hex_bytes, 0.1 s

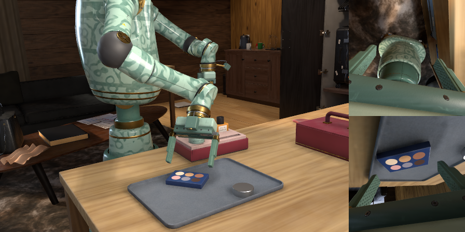R 23 337 863, -24 77 -59, 92 0 -38, 110. L 133 280 1421, 0 100 0, 2 0 -100, 110. Base. Camera 394, -1 24 97, 100 5 0

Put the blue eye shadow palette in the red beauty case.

7FB8017FC7FA7EC803000800800800800800800000800800800
